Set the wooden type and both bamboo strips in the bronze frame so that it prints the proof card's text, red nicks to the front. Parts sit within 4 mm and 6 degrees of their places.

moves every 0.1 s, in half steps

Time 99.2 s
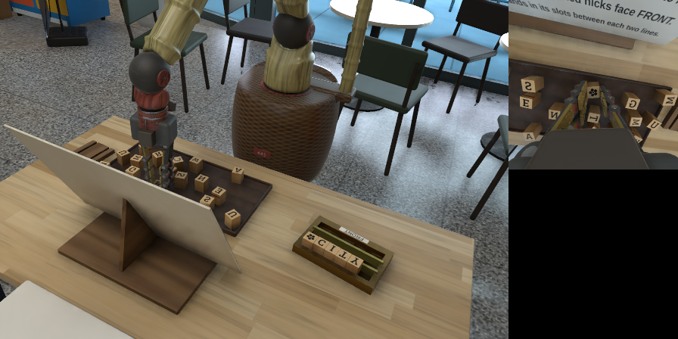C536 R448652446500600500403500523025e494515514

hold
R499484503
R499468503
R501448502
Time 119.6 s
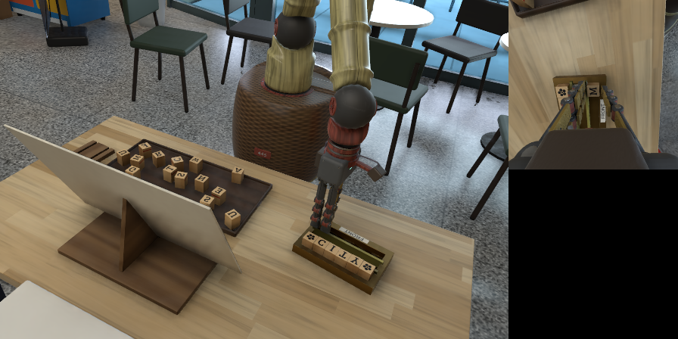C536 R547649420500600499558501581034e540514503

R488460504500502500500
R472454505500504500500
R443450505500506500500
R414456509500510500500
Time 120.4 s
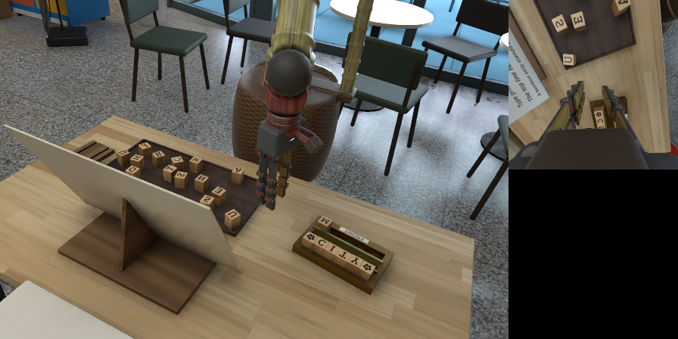C536 R516637422501600500568500573037e526507509

R396508509499514503500
R411514508499512503500
R432520508501508502500
R453524506500506500500
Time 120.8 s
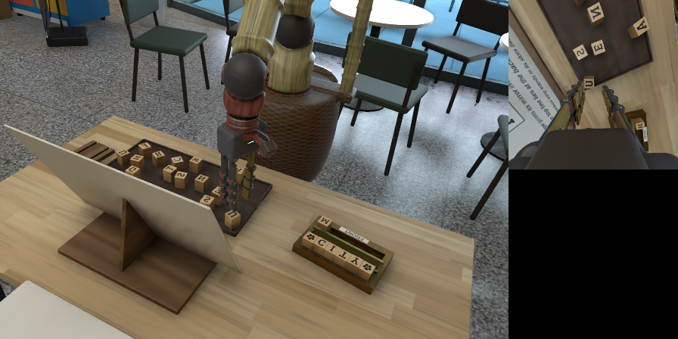C536 R496641423501600501575499566037e517510508

R473522504
R487514502
hold
hold
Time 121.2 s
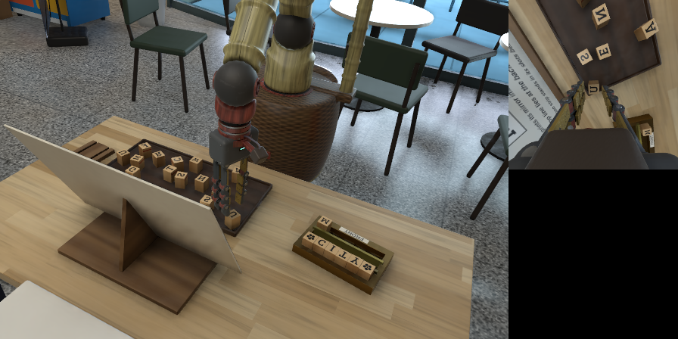C536 R493644423500600500575500566037e515512506

hold
hold
R499498503
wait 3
R501500502
R503502501
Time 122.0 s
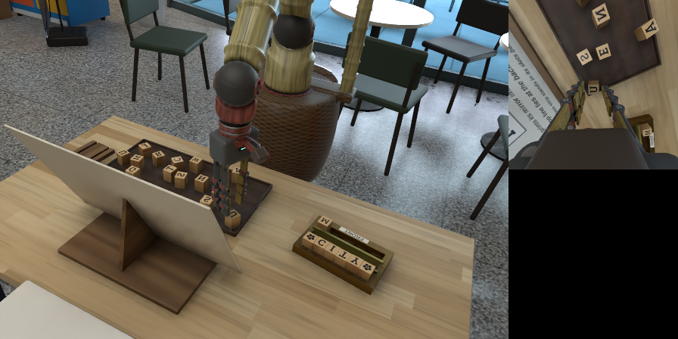C536 R493644423500600500575500566037e515512506

R503506498
R505510497
R504514499
R503516501498500501500
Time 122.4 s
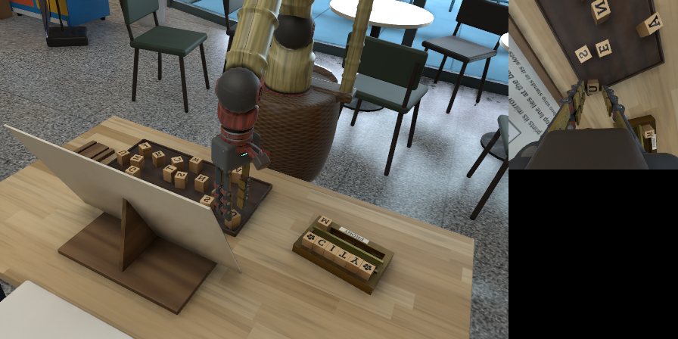C536 R494647422500600500575500566037e516514504

R500516500
R499516503500500500463
R499512503
R499506503
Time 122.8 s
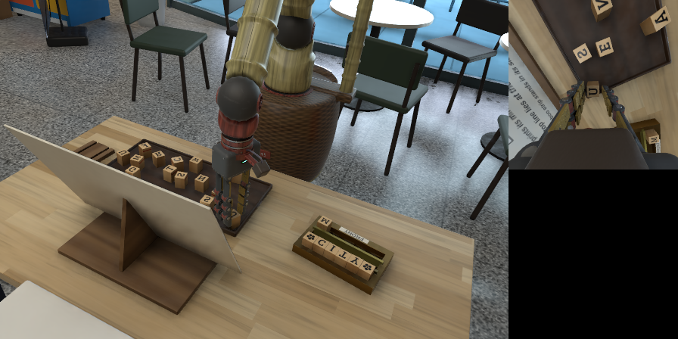C536 R494651422500600500575500566037e515516503

hold
hold
hold
R498498501
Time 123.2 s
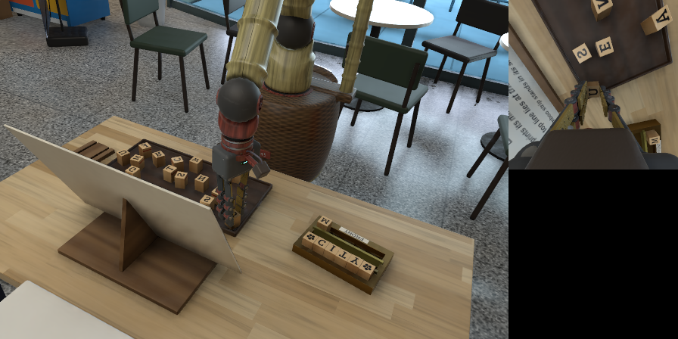C536 R494651422500600500575500566026e515516503

Re499514498
hold
R499498503
hold
hold
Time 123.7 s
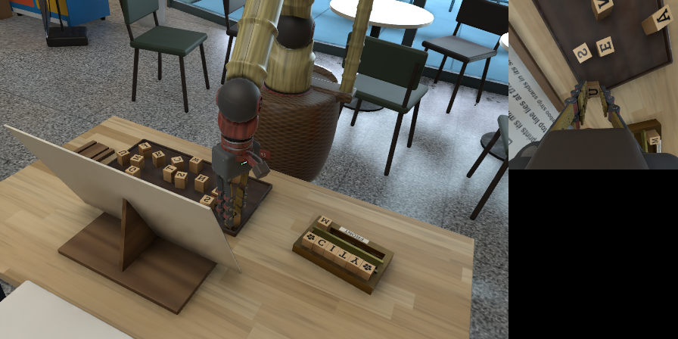C536 R494651422500600500575500566025e515516503

R499486503
R499470503
R499450503
R502438503
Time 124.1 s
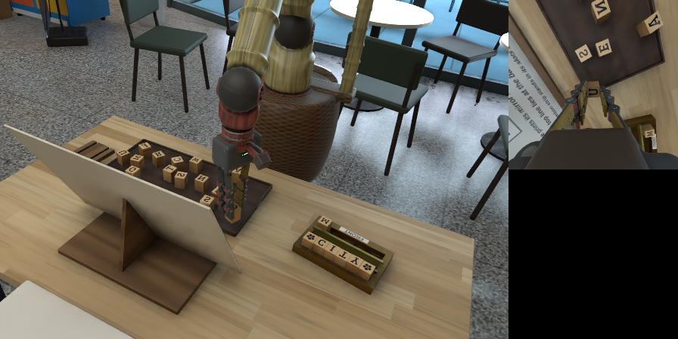C536 R494646422500600500575500566025e516513505

R514440503500498500500
R532452500500496500500
R561462494500494500500
R589468492500490500500
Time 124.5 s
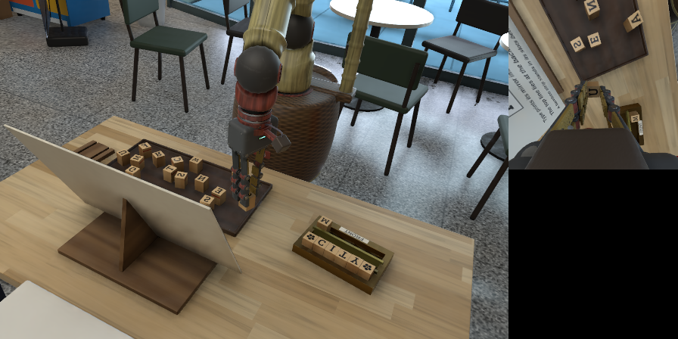C536 R504635421499600500573501568025e520509509

R611474491500486500500
R621484492502486499500
R622494491502486499500
R620502490501486497500
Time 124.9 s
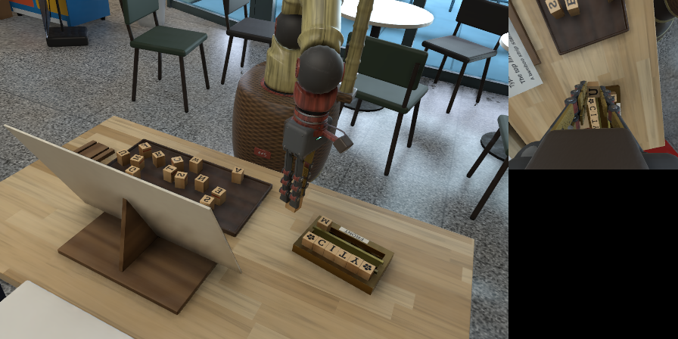C536 R531633419498600500565501576025e532507509

R608510491499488498500
R594514491499490498500
R573518493499490498500
R554520497
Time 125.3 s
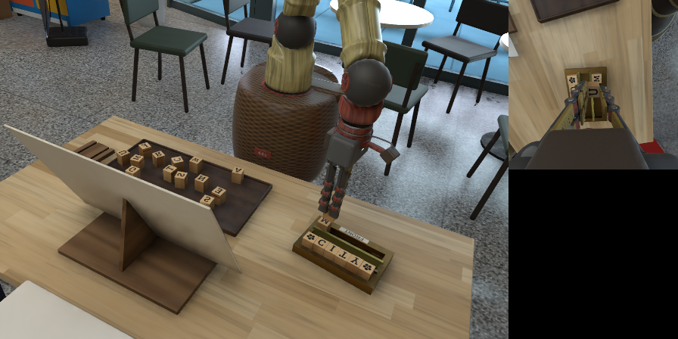C536 R550637416498600500559501581025e540510506

R530520501499496496500
R513514501
R502506503499500498500
R499500503
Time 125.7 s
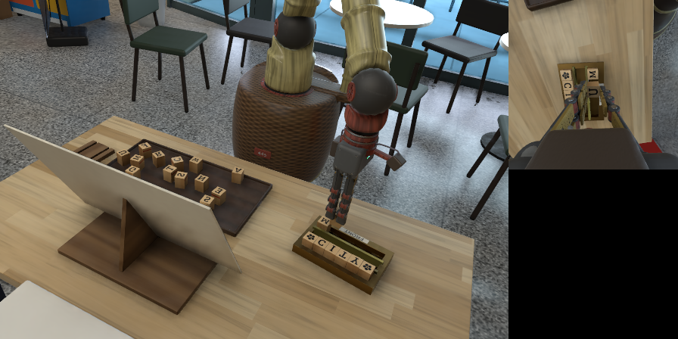C536 R553640416500600500558500581025e542512504

hold
hold
R499496503
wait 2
R499502503
R498508501501500502500
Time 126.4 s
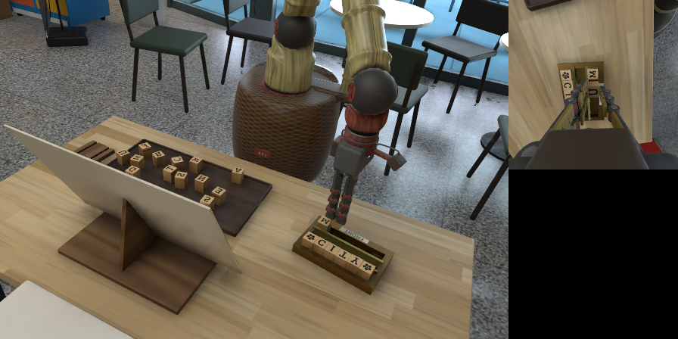C536 R553640416500600500558500581025e542512504

R498516501
R499518503
R499516503
R499514503
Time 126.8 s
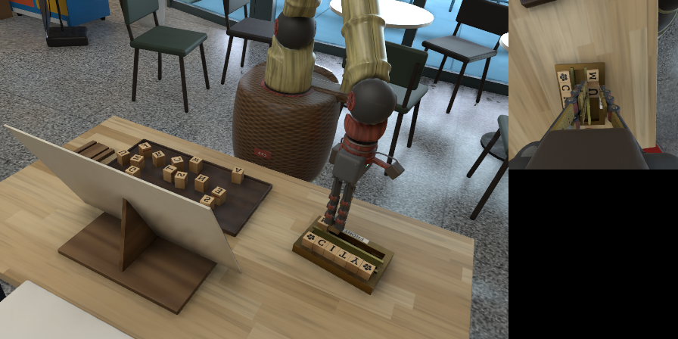C536 R553644416499600501558500581025e543514502

R499514503
R499512503
R497510502
R497510502
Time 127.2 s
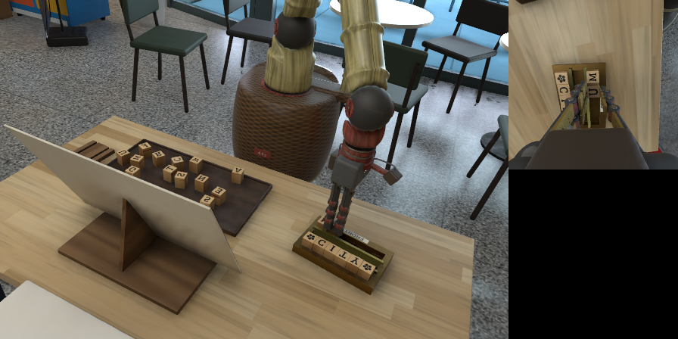C536 R553648416499600501558500581025e543516501

R498512504
R498508504
R498504504
hold
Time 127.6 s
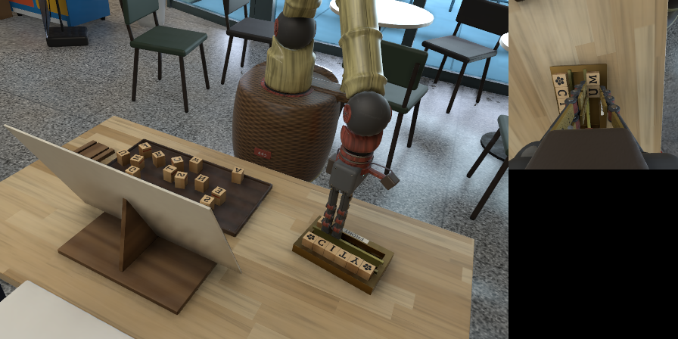C536 R552651416499600501558500581025e543517500

hold
R499496503500500500510
R499496503500500500509
hold
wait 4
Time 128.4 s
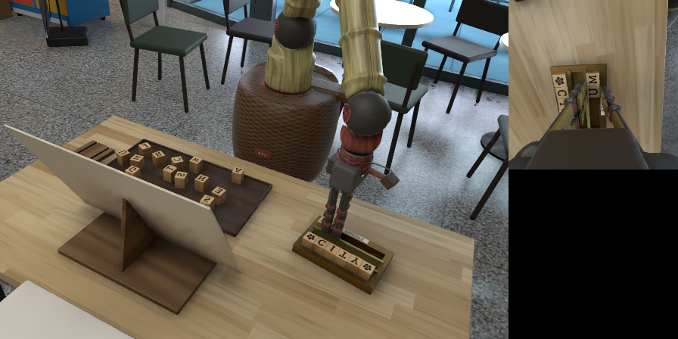C536 R552651416499600501558500581030e543517500

hold
hold
hold
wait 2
R499482503
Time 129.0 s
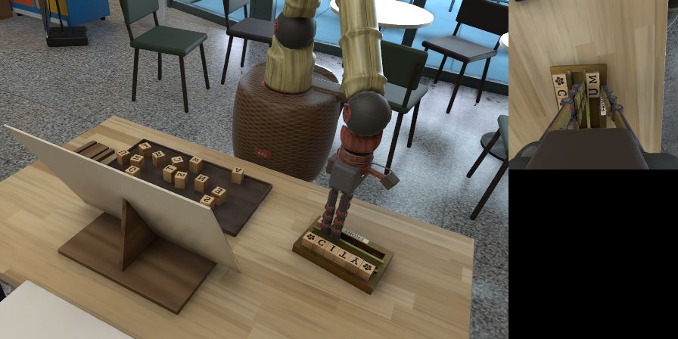C536 R552651416499600501558500581034e543517500

R495468503500498500503
R480458506500488500500
R460456513500474500500
R430458519499454498500
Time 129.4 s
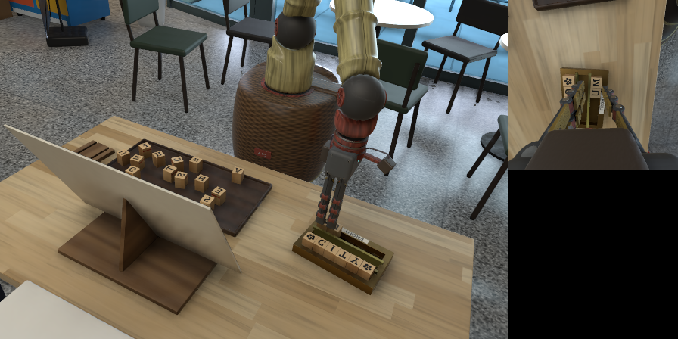C536 R548644417499600500550500586037e541513504

R405462527501436497500
R384470532502420499500
R372476533500410500500
R366484535501406502500
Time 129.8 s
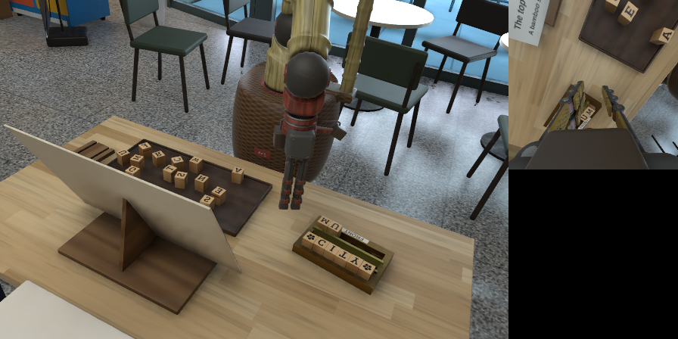C536 R521637424501600500487500599037e530507510

R364490536501406502500
R369498535501410502500
R376504532500414500500
R391510529498424501500
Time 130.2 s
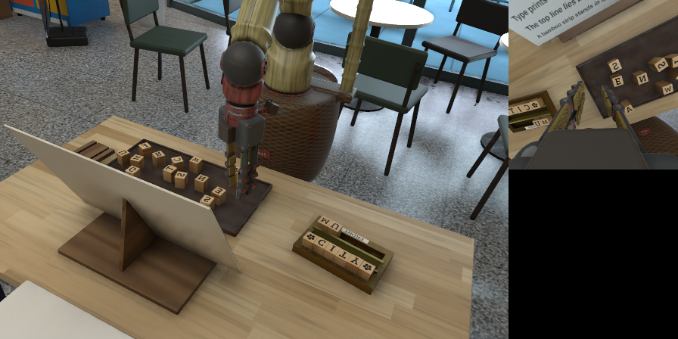C536 R493637431501600500429501570037e518506514

R406516526499436503500
R427518521501450504500
R447520515501462502500
R468520510501476502500
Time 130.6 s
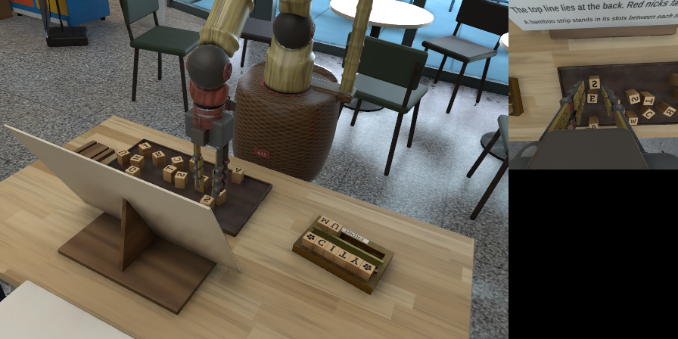C536 R480641434501600500410501544037e510508513

R482516505501488502500
R493508505
R499500503498498501500
hold
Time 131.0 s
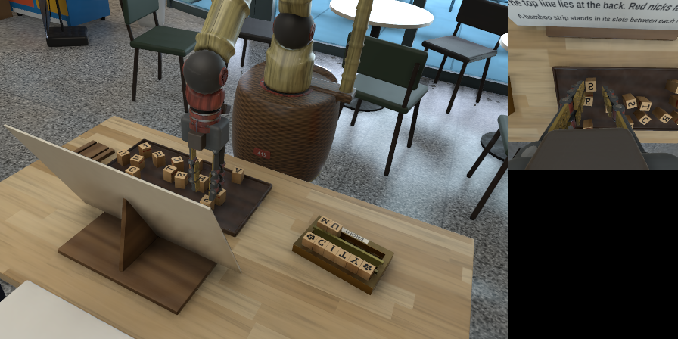C536 R478644435500600500408500538037e509510512

R499496503
hold
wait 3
R501498502
R503502501
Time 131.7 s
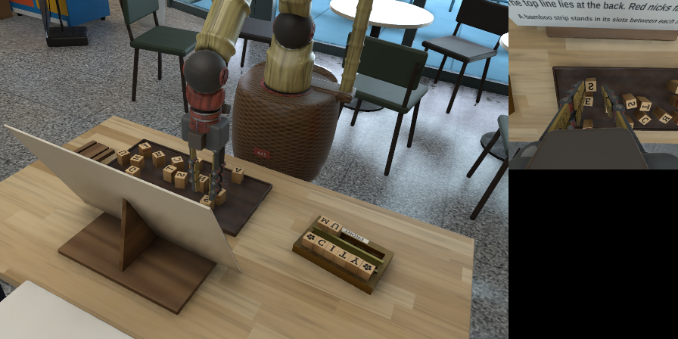C536 R478644435500600500408500538037e509510512

R502506499500502500500
R502508499
R502512499
R503514501
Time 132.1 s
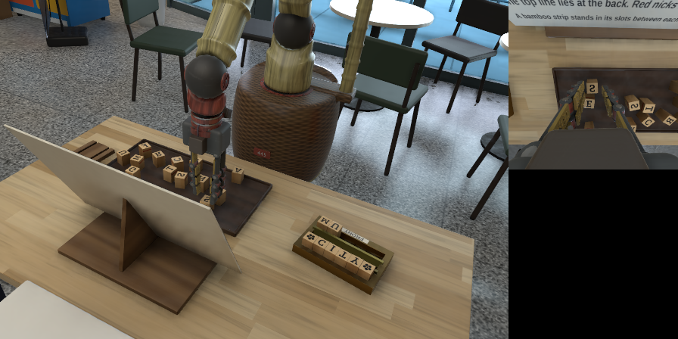C536 R478647434500600500408500539037e509511511

R501514502
R501512502500500500463
R499510503
hold
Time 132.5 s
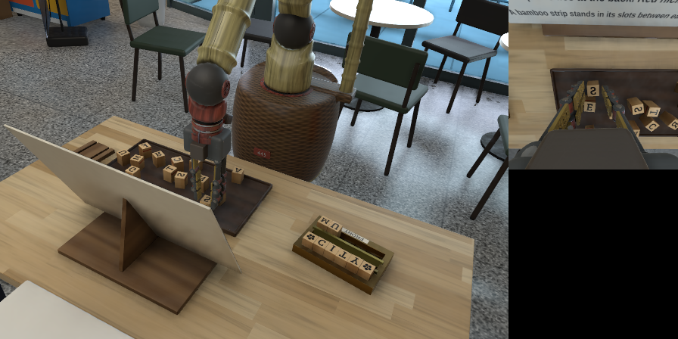C536 R479650434500600501408500539037e508513509

R499500503
R499498503
hold
hold
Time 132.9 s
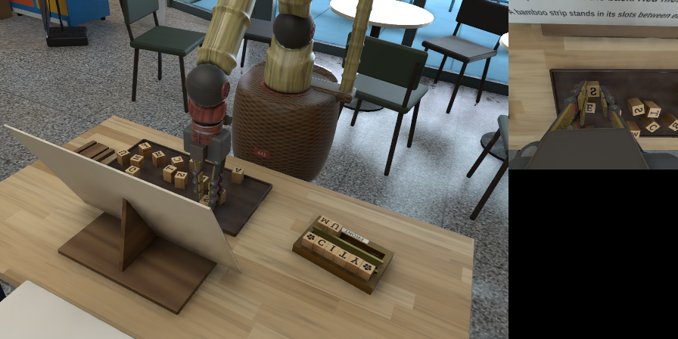C536 R479650434500600501408500539026e508513509

hold
hold
R499484503
R499468503
R499446503
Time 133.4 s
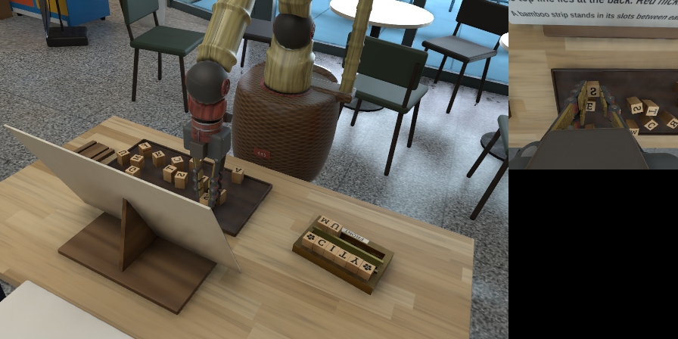C536 R479649434500600501408500539025e509511510

R502436503
R519442496499502498500
R544458489500504500500
R577468481500506500500
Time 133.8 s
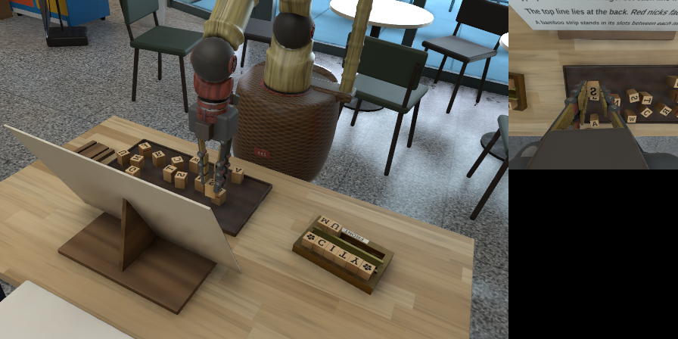C536 R483637433500600500409500541025e513506515

R604472474500508500500
R620476470500510500500
R628482467501510497500
R630490466501510497500
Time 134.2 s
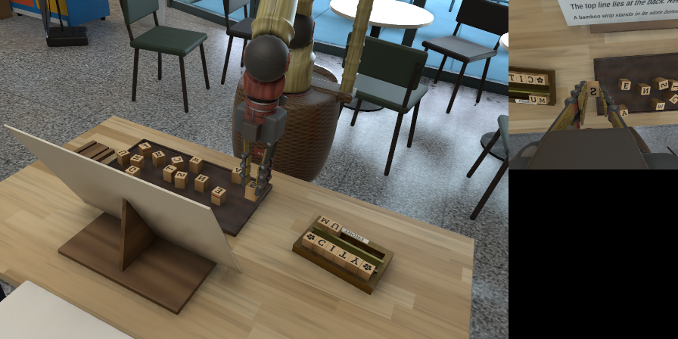C536 R508632426499600500412499547025e524505513

R628496467499510498500
R629500469499510498500
R628504467498510497500
R618510470498510497500
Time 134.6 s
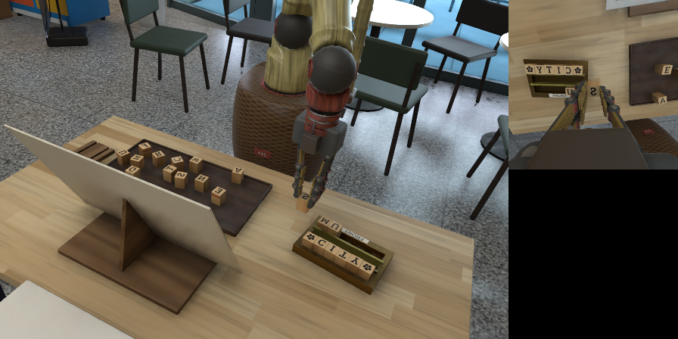C536 R537633418499600500415499553025e535507508

R604514474499508498500
R583518479499506498500
R562520484499506498500
R536518492
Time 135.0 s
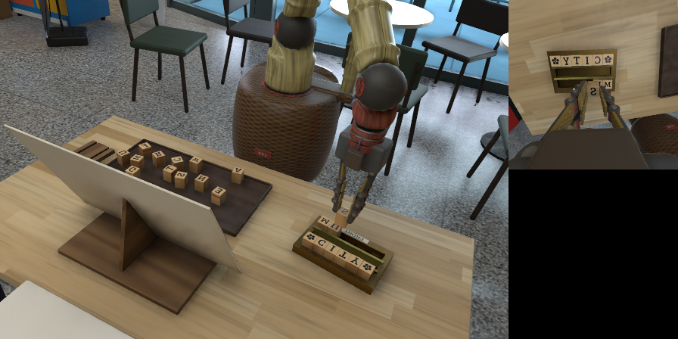C536 R556637413499600500419499558025e544512503

R516512499
R506506501
hold
hold
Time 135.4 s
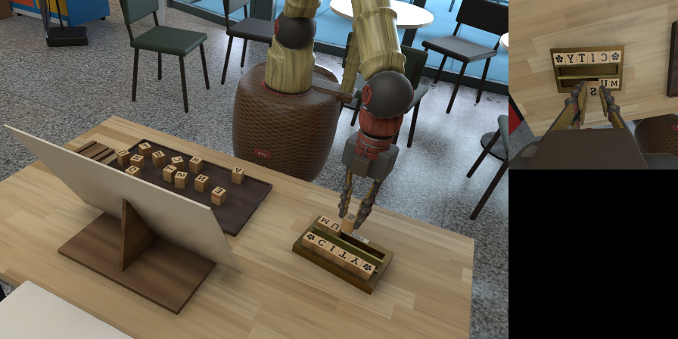C536 R558639412500600500419500558025e545514502

hold
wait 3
R497502502502500499500
R496508501
R497514499
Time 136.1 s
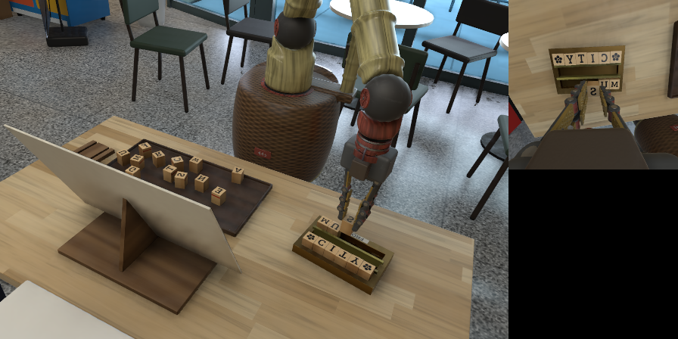C536 R558641412500600501419500558025e545515501

R498516501499500498500
R498518504
R498516504
R498514504
